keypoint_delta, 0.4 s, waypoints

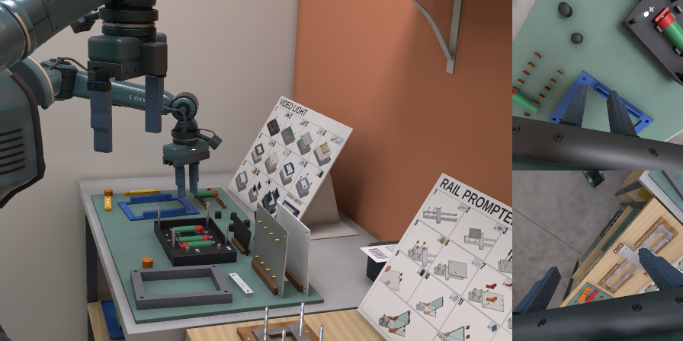R -149 210 882, 0 100 0, 36 0 93, 110. L -144 543 1691, 5 100 2, -68 5 -73, 29. Base. Camera 620, 1 28 96, 100 -4 0

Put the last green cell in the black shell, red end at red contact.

R500500501500499499499500499 L502502579552498499507493522 B500500500
